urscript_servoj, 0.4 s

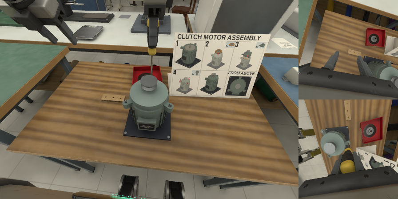R joints 114 0 -96 59 -67 97 -38, 481 38 330, 0 0 -100, 99 14 0, 29. L joints 108 68 -86 109 -93 90 43, 468 320 318, 41 2 -91, 3 -100 0, 56. Torso joints 362. Base. Head 6 51. Camera 115 8 490, 63 7 -78, 11 -99 0
servoj([1.9840, -0.0072, -1.6677, 1.0314, -1.1616, 1.6954, -0.6660]) # right
rq_move(188) # right
servoj([1.8850, 1.1882, -1.4930, 1.9072, -1.6241, 1.5772, 0.7429]) # left
rq_move(124) # left
set_torso([0.362])
set_base([0.000, 0.000, 0.0000])
set_head([0.1074, 0.8882])

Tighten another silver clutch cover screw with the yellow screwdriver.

servoj([2.0403, -0.0193, -1.7777, 1.0362, -1.0618, 1.6373, 0.2733]) # right
rq_move(254) # right
servoj([1.8851, 1.1864, -1.4931, 1.9052, -1.6241, 1.5776, 0.7427]) # left
set_base([0.000, 0.000, -0.0003])
